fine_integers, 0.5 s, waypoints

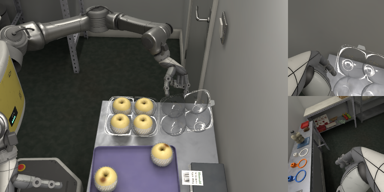R 356 -472 272, 76 -13 -64, -45 -82 -36, 104, tips 9 -10 133, 25 112 135, 7 113 135, -11 113 131. L 733 91 86, -7 -75 -66, -90 -25 37, 41, tips 12 -12 134, 16 -90 136, 7 -47 81, -11 -43 71. Base. Camera 580 -837 1023, 2 70 -71, 100 -2 0
35570,-47232,27228,-25851,8873,-12613,10370,876,-997,13307,2491,11224,13492,654,11268,13535,-1140,11307,13135,73259,9142,8645,19697,-12705,4917,4085,1218,-1158,13408,1623,-9024,13553,677,-4703,8064,-1083,-4306,7142,0,0,0

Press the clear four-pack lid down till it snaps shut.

35551,-47264,27227,-25847,8867,-12633,10370,877,-993,13308,2491,11221,13493,655,11266,13535,-1140,11305,13136,68333,9979,14560,18308,-15138,7579,2906,1417,-2466,13413,1641,-9067,13555,678,-4712,8074,-1058,-4284,7147,8,9,-1
